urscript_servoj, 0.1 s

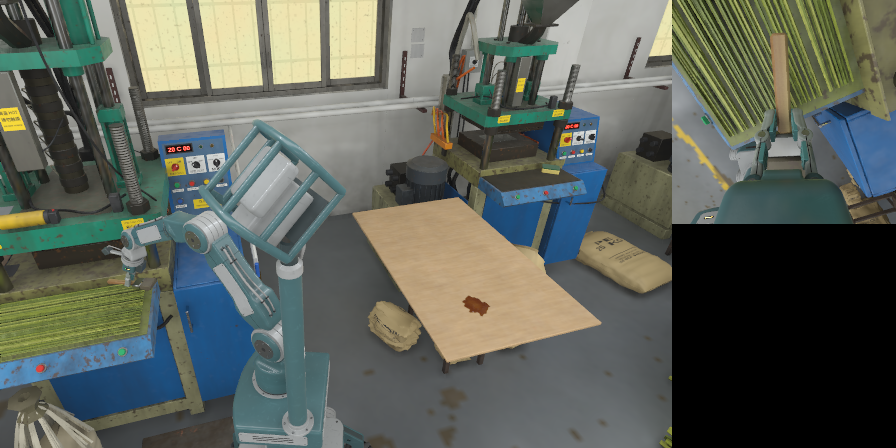R joints 26 31 86 10 44 -29, 569 -251 193, 35 -3 -93, -6 -100 1, 15. Base. Camera -231 888 1147, 5 -85 -52, -100 -6 0
servoj([0.4573, 0.5473, 1.5041, 0.1788, 0.7748, -0.5087])
rq_move(201)
set_base([0.000, 0.000, 0.0000])

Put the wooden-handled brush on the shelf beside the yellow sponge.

servoj([0.5353, 0.4654, 1.6334, 0.1872, 0.7361, -0.5374])
rq_move(255)
set_base([0.000, 0.000, -0.0001])
